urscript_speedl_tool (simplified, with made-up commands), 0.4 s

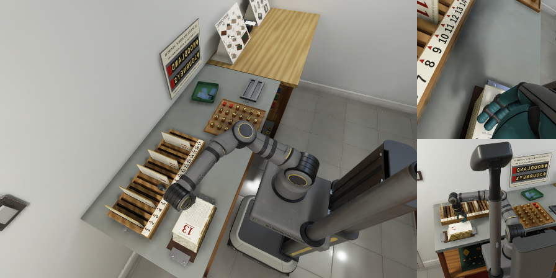R -132 794 245, -42 88 -21, 67 46 58, 22, tips 12 22 104, 17 56 105, 4 57 105. Base. Camera 887, -3 81 59, 100 4 0

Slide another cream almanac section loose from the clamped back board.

speedl(in_tool([0.006, -0.023, 0.041, -0.09, -0.21, -0.07]), a=5)
rq_move(186)
set_thumb([0.000, 0.000, 0.000])
set_index([0.000, 0.000, 0.000])
set_middle([0.000, 0.000, 0.000])
set_base([0.000, 0.000, 0.000])
